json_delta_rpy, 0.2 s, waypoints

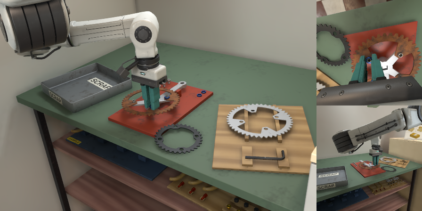R 640 104 68, -1 0 -100, -25 97 0, 16. Base. Camera 131 -680 575, 49 72 -48, 80 -60 -9

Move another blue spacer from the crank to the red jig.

{"arm": {"position": {"x": 6.5, "y": -0.1, "z": 13.7}, "rotation": {"roll": 0.1, "pitch": 0.0, "yaw": -0.1}, "grip": 0.00}}
